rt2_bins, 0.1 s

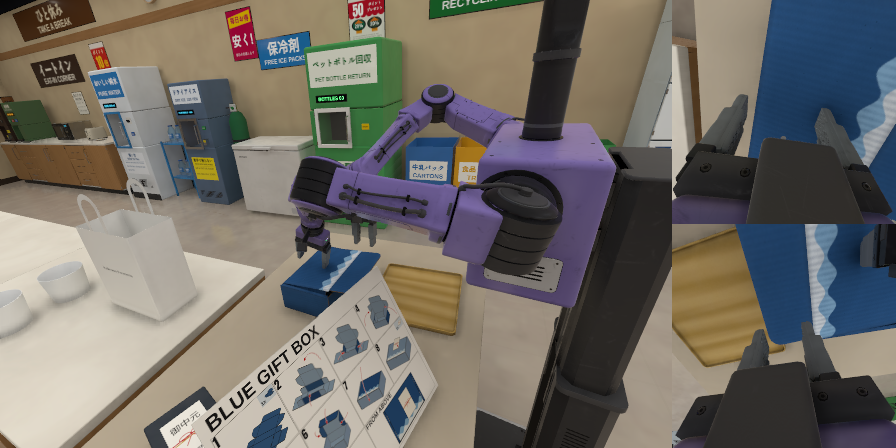R 451 -52 182, 0 0 -100, 100 5 0, 40. L 606 18 119, 24 -16 -96, -97 -9 -23, 80. Base. Camera 59 687 637, 50 -75 -43, -85 -52 -9

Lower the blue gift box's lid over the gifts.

0 129 129 127 128 128 128 145 128 128 128 128 128 128 37 128 128 128
